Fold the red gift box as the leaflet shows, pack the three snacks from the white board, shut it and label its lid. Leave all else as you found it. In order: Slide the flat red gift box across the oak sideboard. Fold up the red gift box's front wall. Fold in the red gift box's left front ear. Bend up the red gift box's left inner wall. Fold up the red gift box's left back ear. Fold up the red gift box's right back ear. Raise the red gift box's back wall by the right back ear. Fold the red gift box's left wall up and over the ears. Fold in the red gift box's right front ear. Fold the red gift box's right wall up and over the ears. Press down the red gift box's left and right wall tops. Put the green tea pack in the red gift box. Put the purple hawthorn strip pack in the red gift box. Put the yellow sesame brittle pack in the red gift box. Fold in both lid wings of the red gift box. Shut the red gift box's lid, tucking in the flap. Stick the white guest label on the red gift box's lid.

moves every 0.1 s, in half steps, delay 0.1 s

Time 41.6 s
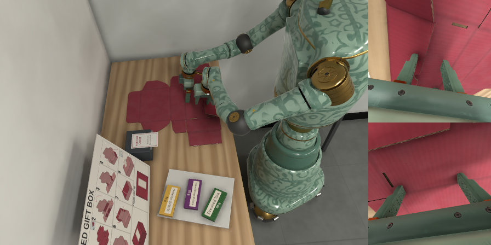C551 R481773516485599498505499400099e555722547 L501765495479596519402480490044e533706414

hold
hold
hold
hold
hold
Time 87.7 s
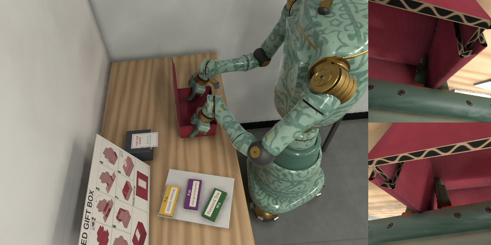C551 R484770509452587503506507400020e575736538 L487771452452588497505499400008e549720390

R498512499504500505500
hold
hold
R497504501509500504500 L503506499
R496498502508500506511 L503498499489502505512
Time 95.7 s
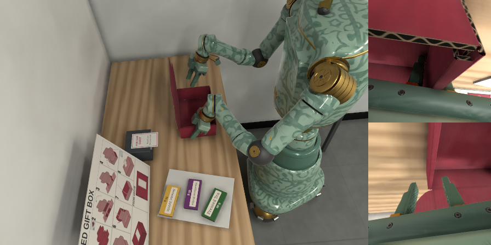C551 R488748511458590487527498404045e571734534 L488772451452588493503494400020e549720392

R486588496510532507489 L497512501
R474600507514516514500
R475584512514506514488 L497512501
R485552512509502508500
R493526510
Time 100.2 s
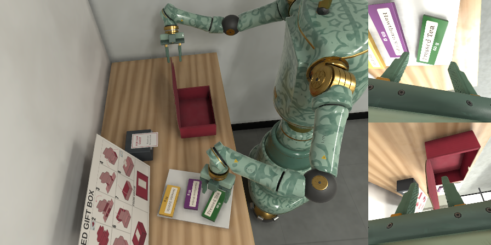C551 R471727526504577436600501507045e539699553 L509753368493599484588499453075e577690343

L500500500
hold
R504498501
R506496502
hold
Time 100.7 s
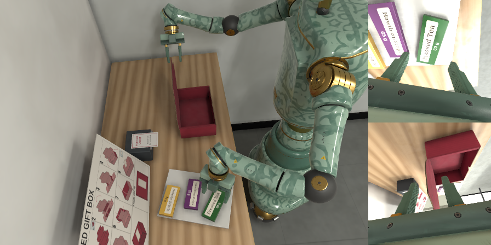C551 R471727525504577437600501507045e539700553 L509754368493599484588499453075e577690344

hold
hold
R501500498 L501536503500502500497
L501570503
L500572500
L500552500500500500500
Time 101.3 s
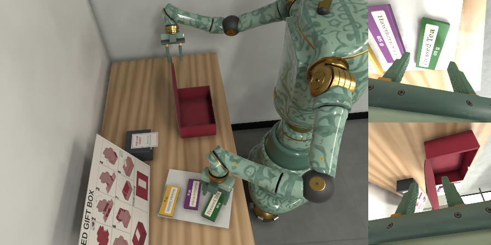C551 R471727526504577437600501507045e540700554 L508761368493599485588499452072e577694345

L500536500
L499526497
L499516497
L499508497500500500497
L502502501500500500496
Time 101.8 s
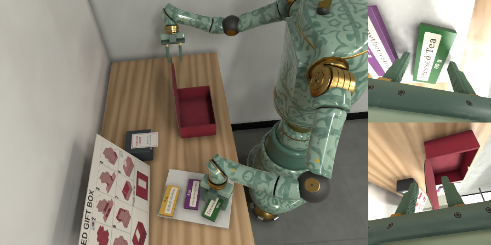C551 R471727526504577437600501507045e540700553 L508771368493599485588499452072e577699347

L502500504500500500497
hold
L502500501500500500497
L502500501
L502500501500500500497
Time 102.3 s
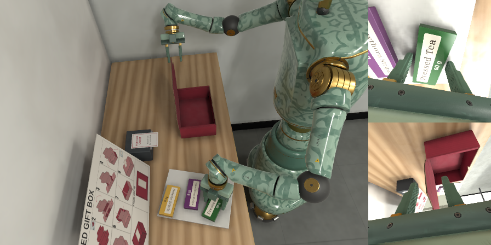C551 R471727526504577437600501507045e540700553 L508771368493599485588499452063e577699348

hold
L500500500500500500497
hold
L500498500500500500497
hold
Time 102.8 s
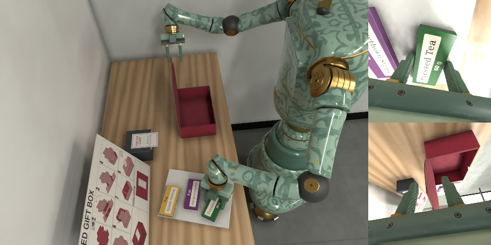C551 R471727526504577437600501507045e540700553 L508771368493599485588499452057e576699348

L502492501499500502497
L501456503
L499420512500504500500
L495420543500512500500
L491446578500522500500
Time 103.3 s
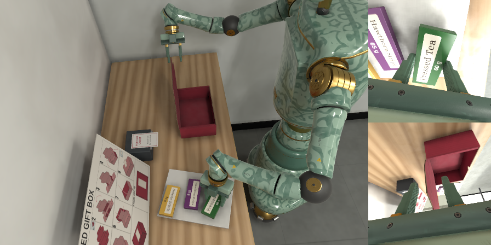C551 R471727525504577437600501507045e540700553 L508763369492598484587499451053e576695346

L488468600500528500500
L487480605501530498500
L486484606501530498500
L485484608500530500500
L485484608500530500500e448534556
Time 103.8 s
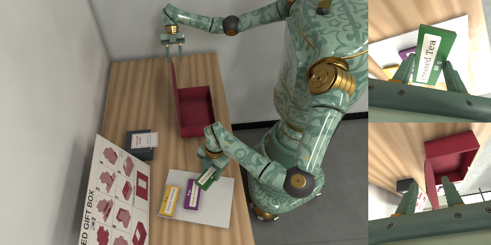C551 R471727525504577437600500507045e540700553 L505754393489599487573499432053e566701353

L488484608500528500500e447530561
L488484608500528500500e446522562
L487484605502530501500e446516565
L486486606502528501500e449514569
L488490608500526500500e450512577
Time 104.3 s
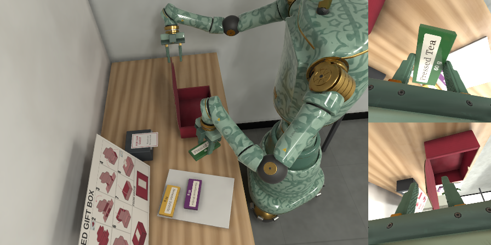C551 R471727526504577437600500507045e540700553 L501750422486598490552499415053e552707369

L490494609500522500500e454512582
L490498609500520500500e462510585
L489502606502520501500e468510587
L488502608502520501500e473508590
L490502609502518501500e476504593
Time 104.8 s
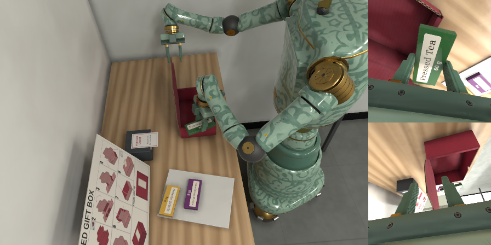C551 R471727526504577437600501507045e540700553 L498749450484599493534499406053e540710391

L489500606502518501500e482500594
L491502607500518500500e487496598
L489502606500518500500e492492598
L489500606502520501500
L489506606502520501500
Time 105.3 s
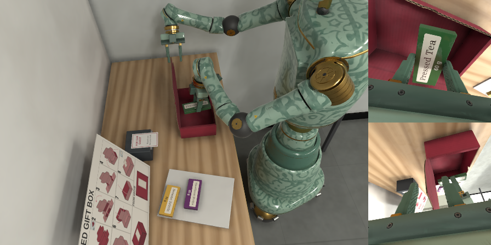C551 R471727526504577437600501507045e540700553 L495750479484599495517498402053e535709417

L491528588502516501500
L493556568502512501500
L495582535
L498594511
L499576497
